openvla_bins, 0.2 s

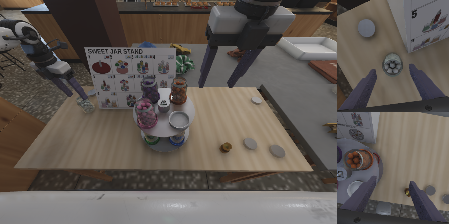R 142 -87 332, -1 52 86, 100 0 1, 76. L -441 -80 542, 0 61 79, 97 20 -16, 76. Base. Head 0 53. Camera 495, 0 -60 -80

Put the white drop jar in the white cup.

171 143 133 120 128 128 152 128 128 128 128 128 128 152 128 128 128 128 128
